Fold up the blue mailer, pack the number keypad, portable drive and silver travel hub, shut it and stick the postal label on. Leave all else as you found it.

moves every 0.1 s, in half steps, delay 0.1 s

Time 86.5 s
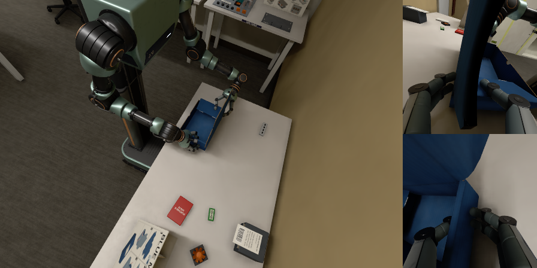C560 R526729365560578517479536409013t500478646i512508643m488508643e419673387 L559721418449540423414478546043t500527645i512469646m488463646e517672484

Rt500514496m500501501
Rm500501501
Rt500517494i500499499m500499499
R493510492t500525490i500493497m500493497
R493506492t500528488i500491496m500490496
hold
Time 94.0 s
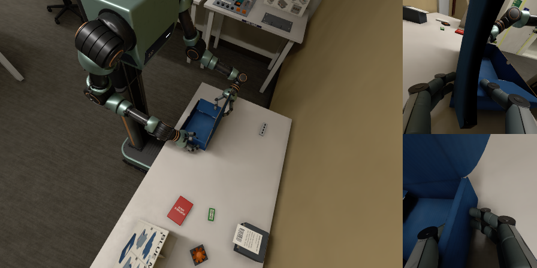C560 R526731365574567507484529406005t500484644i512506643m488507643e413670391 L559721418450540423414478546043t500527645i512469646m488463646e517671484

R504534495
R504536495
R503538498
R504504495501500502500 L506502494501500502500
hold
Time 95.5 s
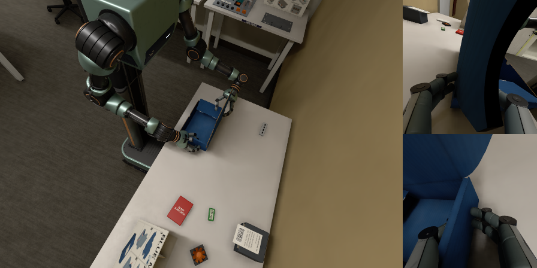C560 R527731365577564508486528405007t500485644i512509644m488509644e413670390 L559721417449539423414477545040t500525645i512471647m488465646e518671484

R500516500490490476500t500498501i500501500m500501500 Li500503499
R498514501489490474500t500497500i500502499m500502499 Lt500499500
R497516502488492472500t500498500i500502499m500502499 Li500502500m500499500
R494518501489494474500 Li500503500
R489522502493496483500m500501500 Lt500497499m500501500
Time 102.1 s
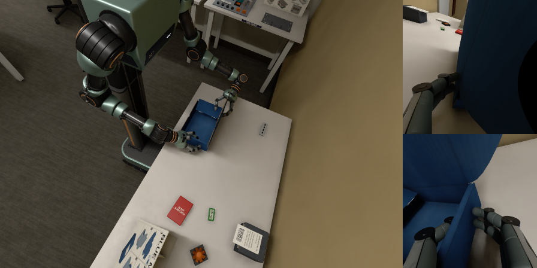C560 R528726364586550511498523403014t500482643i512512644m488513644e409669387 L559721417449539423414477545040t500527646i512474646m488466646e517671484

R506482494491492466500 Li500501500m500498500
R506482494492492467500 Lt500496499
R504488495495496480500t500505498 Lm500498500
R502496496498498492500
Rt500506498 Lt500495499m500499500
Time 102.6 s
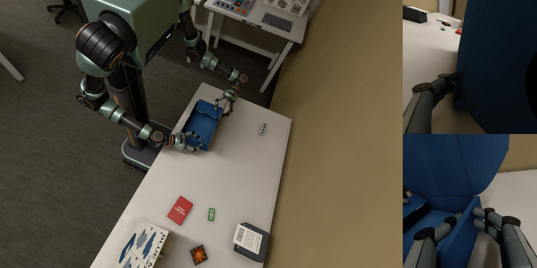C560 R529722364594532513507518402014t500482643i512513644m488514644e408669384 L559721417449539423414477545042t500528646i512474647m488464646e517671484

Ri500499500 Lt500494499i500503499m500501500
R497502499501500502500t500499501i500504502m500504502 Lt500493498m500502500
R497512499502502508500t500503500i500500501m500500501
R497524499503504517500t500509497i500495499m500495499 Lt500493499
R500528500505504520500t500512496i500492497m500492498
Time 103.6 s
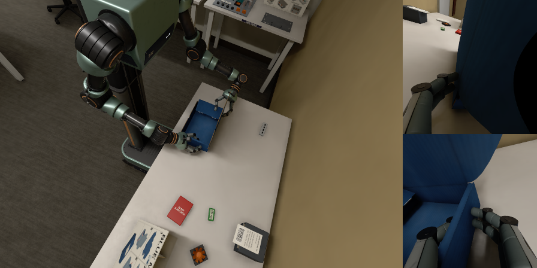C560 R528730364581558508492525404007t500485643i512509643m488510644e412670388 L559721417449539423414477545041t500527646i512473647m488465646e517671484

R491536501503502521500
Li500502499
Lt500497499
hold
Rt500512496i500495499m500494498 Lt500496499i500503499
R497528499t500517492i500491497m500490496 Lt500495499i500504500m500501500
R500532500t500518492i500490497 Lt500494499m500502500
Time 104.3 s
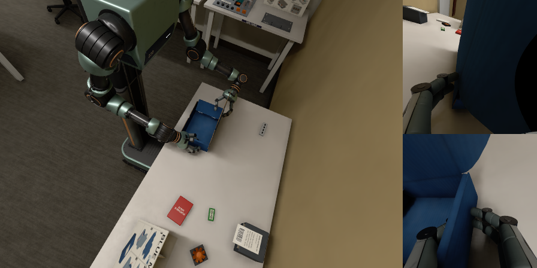C560 R527732364575566507486526404006t500485643i512508643m488509644e414671390 L559721417449539423414477545042t500527646i512473646m488463646e517671483

R502536499i500490496m500490496
R503538498 Lt500496499m500501500
R503540498 Lt500497499i500504499
Lt500498499m500499500
Li500504499
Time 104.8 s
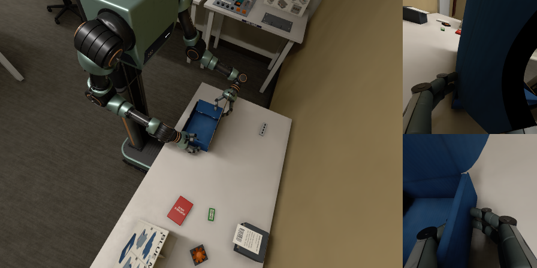C560 R527732364575566506485525404005t500486643i512508643m488509643e415671390 L558721417450539423414478545040t500525646i512471647m488465646e518671483

Lm500498500
Rt500513494i500493497m500493497 Lt500499500i500503499
R504538500501490497500t500505498i500498499m500498499
R507536500501488495500t500499500i500501500m500501500
R507536500501488495500t500498501i500502501m500502501
R510534501499488491500t500498500i500503501m500503501
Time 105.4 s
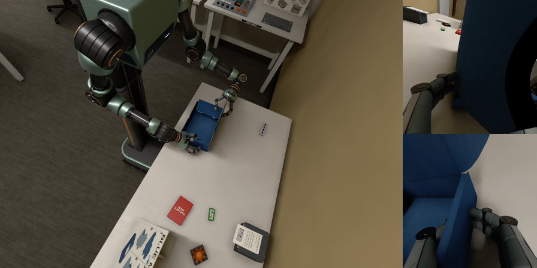C560 R528733364575566507486526404009t500483643i512509642m488510643e416671389 L559721417449539423414477545042t500526646i512472647m488463646e518671483

R512524500497486479500t500499500i500503501m500503501 Lt500497499
R511510498493484465500m500502500 Li500503500
R507504496492482458500 Lt500495499i500504500m500501500
R504502495491484457500i500497499 Lt500494499m500502500
R501502495489486458500i500495498m500495498
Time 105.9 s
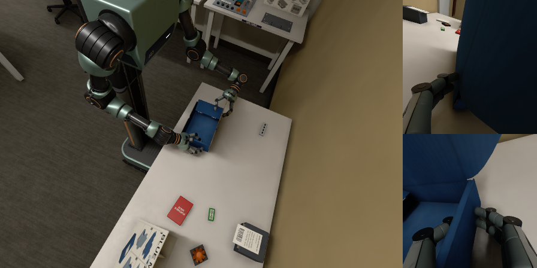C560 R531731364584553510497524403021t500479643i512517645m488517645e414671387 L559721417449539423414477545042t500528646i512473647m488463646e517671484

R499502494489484462500t500503499i500493497m500493498
R494510494492486475500i500491496m500492497 Lm500499500
Rt500504499i500490496m500491497 Lt500495499i500502499m500499500
Rt500497502i500503502m500502502
Rt500499502 Lt500496499m500499500
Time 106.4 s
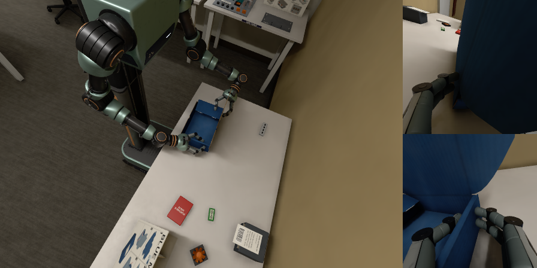C560 R533726363594533509503518402020t500479643i512516644m488517644e413671385 L559721417449539423414477545042t500528646i512473647m488464646e517671484

Rt500501501i500502502m500501501 L502508503501498497500i500502500
R494520497497486495500t500508498i500497499m500496499 L502508508504486500500t500498499i500501500m500501500
R494516494497484495500t500514495i500491497m500491497 L504508511507474505500t500502499i500497500m500502500
R496514493t500514495i500491497m500490497 L503510512509468507500t500506499i500493500m500503500
R496510493t500512497i500490498m500490497 L501508513509466507500
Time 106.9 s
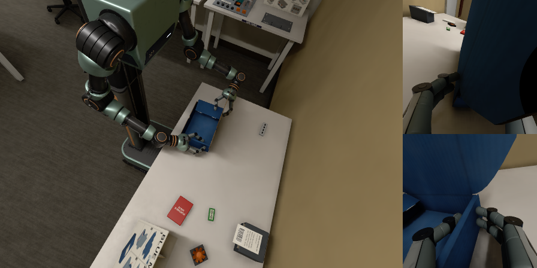C560 R533726363593534511505518402020t500481643i512518645m488518646e413671384 L559721418456540419410474536044t500530646i512473647m488464646e513673487

R496510493498486492500i500491497m500490497 L501506513509464507500t500505499i500493500m500499500
Ri500491497m500490497 L503506512509464507500t500503499i500494500m500497500
Rt500507499i500490497m500489497 L503506512511466507500t500503499i500494500m500496500
Rt500507498 L502504511515468510500t500503500i500494500m500494500
Ri500489497 L502504511519470512500t500501500i500495500
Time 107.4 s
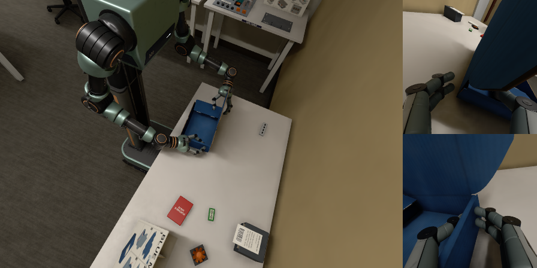C560 R533726362593534513507518402010t500488642i512515645m488516646e413671382 L560722421480544413406465504062t500543645i512464647m488464646e500675497

Rm500489496 L501504509521472513500t500499500
L498502508520476514500
L496502505515478514500t500495500i500502500m500502500
L494502501509480516500t500497500i500502500
L491500501505482516500t500492500i500505500m500505500
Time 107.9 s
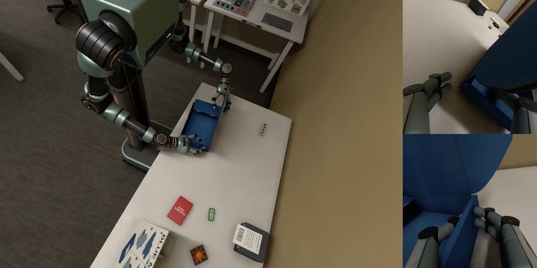C560 R533726362593534514508518402009t500489642i512515646m488515646e413671381 L560723424494557418414455475069t500546645i512459647m488460646e492675500

L491500501502484515500t500488499i500508499m500508499
L490500499501484513500t500488499i500508499m500508499
L490500499502482515500t500496500i500502500m500502500
L487500498502482515500t500495500i500504500m500504500
L479496492497482515500t500495500i500504500m500504500
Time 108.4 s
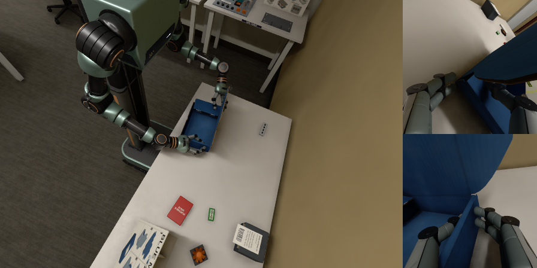C560 R533726362593534514508518402009t500489642i512515646m488515646e413671381 L558723424498558419427444461052t500537645i512467646m488468646e487675502

L470492485497480515500
L471494482504480507500t500496500i500504500m500504500
L476500486510480497500t500495500i500506500m500504500
L484504493510480494500i500507499m500505500
Rt500508497 L489506497509482495500t500497500i500505499m500504500
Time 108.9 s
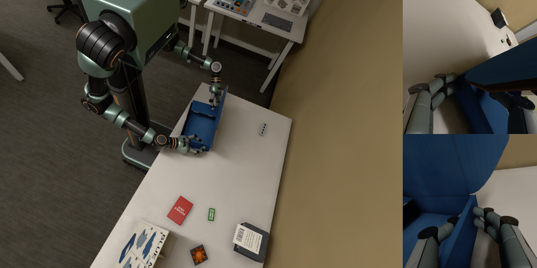C560 R533726362593534516510518402008t500488642i512512645m488513645e413672380 L552722422511561421440441446045t500532645i512469647m488471646e473674500

L495506499i500505499
L497504499502498499500t500496499i500506499m500503499
hold
Lt500495499m500502500
hold
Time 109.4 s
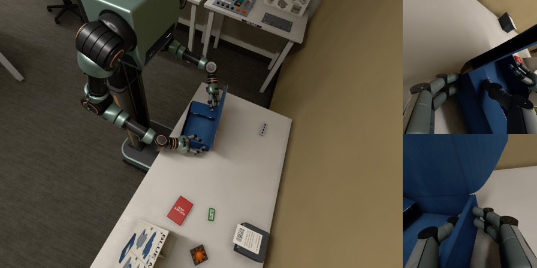C560 R533726362593534516510518402008t500488642i512512645m488513645e413672380 L551723422517563424443443441041t500531645i512472646m488475646e470673499

hold
Li500505500m500502500
Rt500511496i500490496m500489496 L498502497501500497500
R497510502498500492500t500515493i500487494m500486494 L499506494505494488500
R497510502498504492500i500486494m500485494 L500508488509486476500i500505499
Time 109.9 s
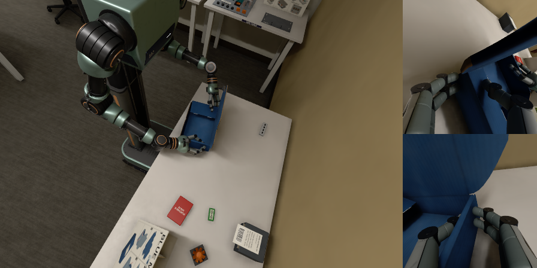C560 R533726362593534516510518402008t500488643i512512645m488513645e413672380 L551723422519563424443445440040t500530645i512472647m488475646e470673499

R497510502499506494500t500516493 L502508487511482471500t500495500i500505499m500502500
R497510502499508494500t500516492 L503506489511484471500m500502500
R498510504498508492500 L509506492511490480500t500495500m500503500
R498510504498510492500 L513506495509494488500t500494499i500505499m500505499
R499510505499510494500 L518506494508498490500t500493498i500506499m500505499
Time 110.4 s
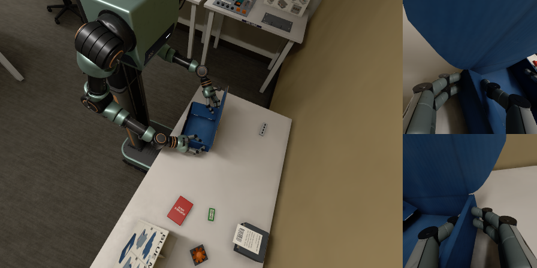C560 R532726361594534510505517402006t500487643i512510645m488512645e413671383 L552724420541563434441463428033t500527645i512476646m488478646e457671488

R500512507501510495500 L518508494509500492500t500493498i500506499m500505499
R500512507503512494500 L518506494510500494500t500493498i500506499m500505499
R500512507502514492500 L519504496509500495500t500492498i500506499m500505499
R501512509501512495500 L520504495505502497500t500491498i500506499m500505499
R501512509501512495500 L519504496503504498500t500490498i500505499
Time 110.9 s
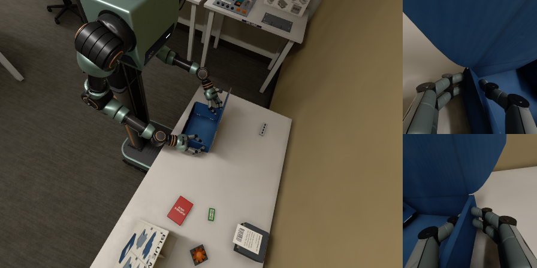C560 R532726361594533502497516401006t500487643i512509645m488511645e412670387 L557726419545565439439472426022t500523644i512483645m488484645e458672483

L513504499t500489497i500505499m500505499
L507504500t500488497i500505499m500506499
L504502502502500499500t500488496i500505499m500506498
L504502502t500487496i500506499m500506499
Lt500486495m500507498
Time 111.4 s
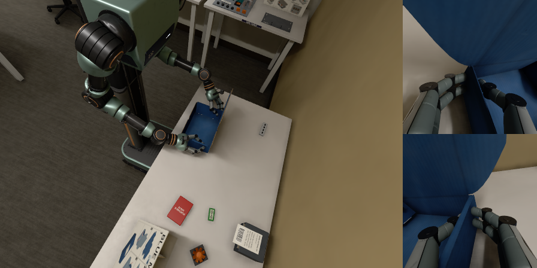C560 R532726361594533500494516402006t500487643i512509645m488511645e412670388 L558726419545565439438473426016t500520644i512486645m488488644e460672483

Lt500485495i500507498m500507498
Lt500484494i500508498m500508497
Lt500483494m500509497
Lt500482493i500509497
R501514509502498496500t500513494i500492496m500490496 L504506502501500502500m500510496
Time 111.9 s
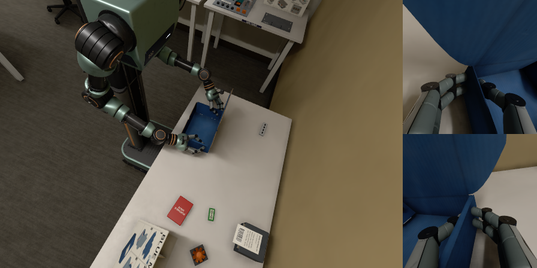C560 R532726361594533500494516402006t500487643i512509645m488511645e412670388 L558726419545565439438474426014t500519644i512487645m488489644e460672483

R500514504502488496500t500511495i500494497m500492497 L502512503502498503500t500484494i500507498m500508497
R501514502501480495500t500509496i500495497m500494497 L500518504502496503500t500486495i500505499m500506498
R501514497500474493500t500507497i500495498m500494497 L500524504503496505500t500487495i500503499m500505498
R500516496499472494500t500506498i500495499m500494498 L499530505504496507500t500488496i500502500m500503499
R500516496t500505498m500494498 L499534505504496507500i500499500m500502500
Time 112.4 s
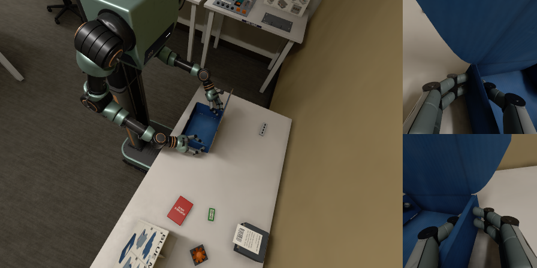C560 R532726361593534513507518402009t500487643i512512645m488513645e413671381 L558728420545567441442472423012t500520645i512490645m488491643e460672482

Ri500495499 L500532504505496504500t500489496m500500501
L501528506505498504500
Rt500505499i500496499m500495499 L501522506505498504500t500489496i500503499
L501520506t500490497m500501499
L500518504
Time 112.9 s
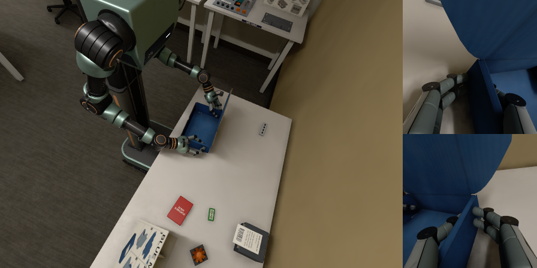C560 R532726360593534513508518402010t500486643i512512645m488513645e413672380 L558732420545570444446471421012t500520644i512490644m488491644e460672481

hold
hold
Lt500488496i500502499m500502499
L503514505t500481492i500508496m500508497
Lt500478491i500510496m500510496
Li500509496
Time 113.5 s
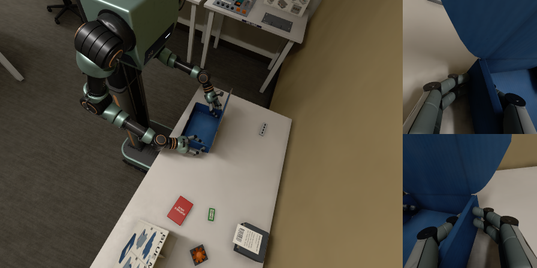C560 R532726360593534513508518402010t500485643i512512645m488513645e413672380 L558732420545570445447471420009t500519644i512492644m488492643e460672480

hold
hold
Rt500507498i500495499 L504518502
L503524501
L504528500
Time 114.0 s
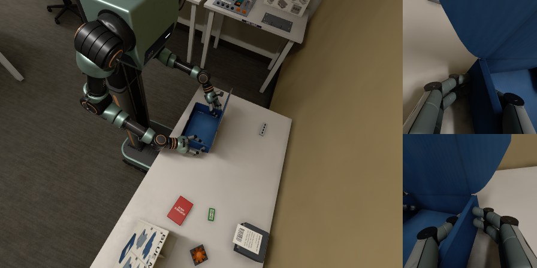C560 R532726360593534513508518402010t500485643i512512645m488513645e413672380 L558732420545571446447472420006t500516643i512493643m488493643e460672480

Rt500506498 L503532498
hold
hold
L505528497494508494500t500483493i500507497m500507497
L507524496492508486500t500486494i500505498m500505498
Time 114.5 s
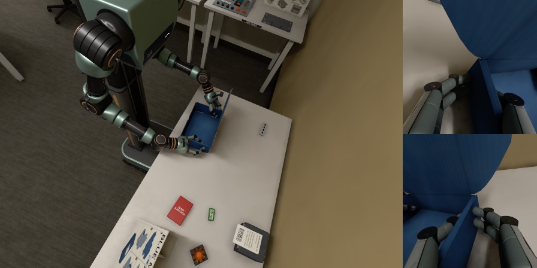C560 R532726360593534513508518402010t500486643i512512645m488513645e413672380 L558732420546571446448472419005t500516643i512493643m488493643e460672479

L511520496489508481500t500488496i500504499m500504499
L512518493487510478500t500489496i500503499m500503499
L512516493486510476500t500490497i500503499
L510514494486510476500t500491497i500503499m500503499
L510516497t500493498m500504499
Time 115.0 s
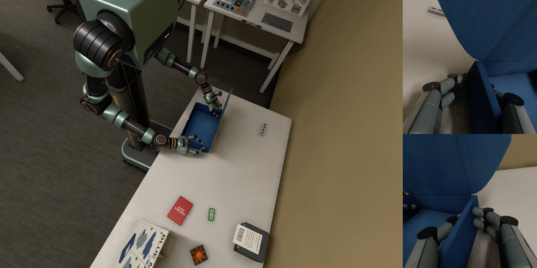C560 R532726360593534513508518402010t500486643i512512645m488513645e413672380 L559731419553562442445473421008t500515643i512490644m488490644e458672481

Li500504499
Lm500505499
hold
Rt500505499i500496499m500496499 L506520499497510490500t500495499i500503499m500504499
Rt500502500i500499500m500499500 L507520496496512486500t500498500i500501500m500501500
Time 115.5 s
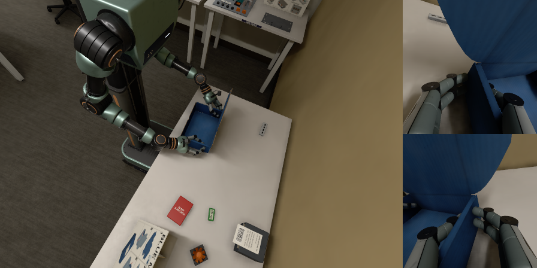C560 R532726360593534513508518402010t500486643i512512645m488513645e413672380 L559730419555557439443473422009t500515642i512489644m488489644e458672482

Rt500499500i500501500m500501500 L507520496494512482500t500501500i500499500m500499500
Rt500498500i500502500m500502500 L505520497493512483500t500502500i500499500m500499500
Rt500497500i500503500m500503500 L503522498493510483500t500502500i500498500m500498500
Rt500497500i500504500m500504500 L503522498494510482500t500502500i500497500m500497500
Rt500493501i500511501m500510501 L502522499495508484500t500505501i500491500m500492501
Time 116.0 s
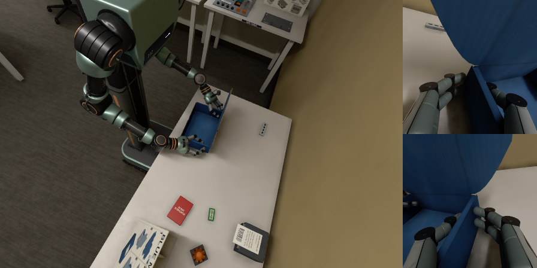C560 R532726360593534515509518402019t500480644i512515645m488516646e413672379 L560729418558549435437475426020t500521643i512484645m488484645e459672484

Rt500492501 L500524500t500507502i500490501m500490501
R496514500500492496500t500492502 L498522501t500509502i500491501m500489501
R494502501503490505500t500492501i500505500m500505500 L495512503499504494500t500507502m500494501
R493488500505490516500 L491498505496504493500t500504501
R486466499504492514500t500495500i500503500m500503500 L490482506
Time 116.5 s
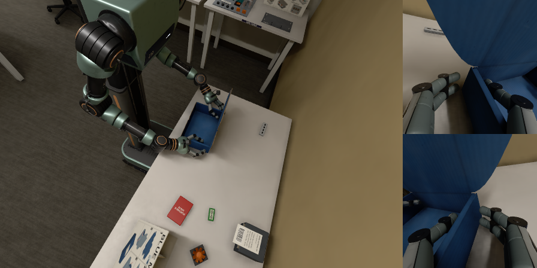C560 R532726360589541519511522403041t500468646i512526646m488526646e412672377 L560729418558547434435477427042t500533646i512474646m488473646e458672485

R474448506t500499500i500503500m500504500 L488464507492506491500t500502500i500498500m500499500
R460438507502496499500t500502500i500503500 L478448510t500496499i500501500m500502500
R453438502502494496500 L463440517
R450440494504490495500 L451438524498502497500i500501500m500501500
R448440486507486496500 L448438530497506499500t500499500i500498500m500499500
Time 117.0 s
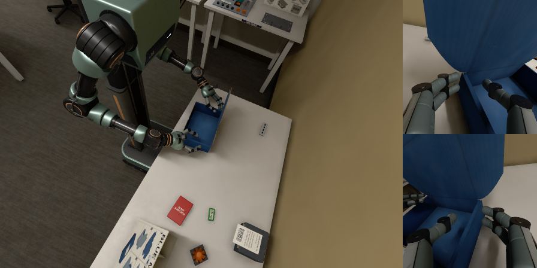C560 R521710361587541525516525404044t500468646i512529646m488530646e397664369 L552716422557543430433477430039t500530645i512474646m488474646e448667490

R461456488505488497500 L445442541494510501500t500501500i500496500m500496500
R484480496503494498500 L443444549492514502500
L459460540494512501500
L483482522496506500500
hold
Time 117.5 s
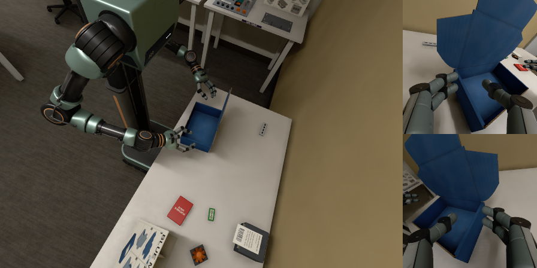C560 R516704359586540531522527406044t500468646i512530646m488530646e392659358 L540704431550540424427473437043t500531645i512471646m488470646e442658509

hold
L500500496
hold
hold
R498500501
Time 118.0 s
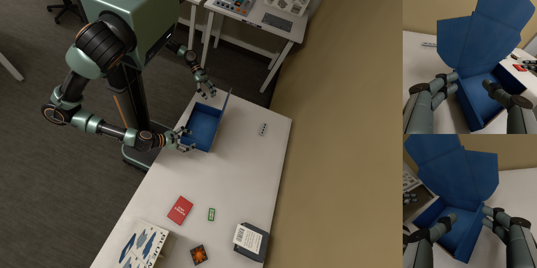C560 R516705359586539531521527406044t500468646i512530646m488530646e392659358 L540704431551540424427473437043t500531645i512471646m488470646e442658508

hold
hold
hold
R500494500e501494502 L501496502e500494500
R500482500e501482502 L501482502e500480500
